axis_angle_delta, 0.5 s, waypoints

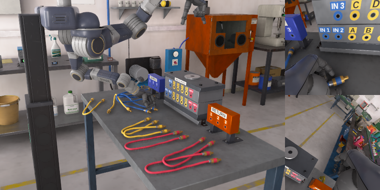R 578 -191 1372, 0 0 -100, 100 0 0, 72, tips 15 -12 123, 15 106 124, 6 43 74, -10 40 66, -21 39 60. L 510 100 864, 24 -46 -86, -88 -47 0, 19, tips 16 -23 124, 15 -71 125, 6 -43 74, -10 -41 66, -21 -39 60. Base. Camera -166 -1304 1445, 38 87 -31, 92 -40 0

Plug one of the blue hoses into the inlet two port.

right position: 0.0 0.0 0.0; rotation: 0.18 -0.94 0.30 0.1; gripper: 7.2; thumb: 0.0 0.0 0.0; index: 0.0 0.0 0.0; middle: 0.0 0.0 0.0; ring: 0.0 0.0 0.0; little: 0.0 0.0 0.0
left position: 0.0 0.0 -0.2; rotation: 0.66 0.70 0.28 0.2; gripper: 0.7; thumb: -0.1 -0.9 0.0; index: 0.0 0.8 0.0; middle: 0.0 0.0 0.0; ring: 0.0 0.0 0.0; little: 0.0 0.0 0.0
base: 0.0 0.0 0.0
